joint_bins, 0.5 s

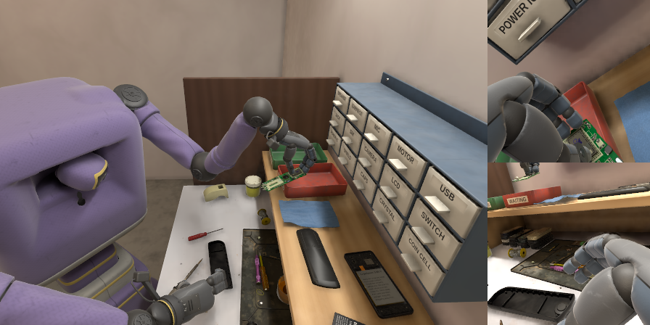R joints 97 8 -129 58 -157 -40 -56, 566 58 84, -50 61 -62, 70 70 13, 66, tips 17 -1 106, 26 81 106, 7 81 106. L joints 64 10 -1 92 -25 -111 29, 628 391 249, 7 9 -99, -62 -77 -12, 19, tips 18 -19 106, 26 -54 107, 7 -54 107. Torso joints 262. Camera 893 -230 650, -51 70 -51, 81 59 1

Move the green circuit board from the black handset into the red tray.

128 128 128 128 128 128 128 205 128 128 128 128 128 128 128 128 128 147 150 146 78 132 150 127 15 128 128 128 128 128 128 128 128 128 128
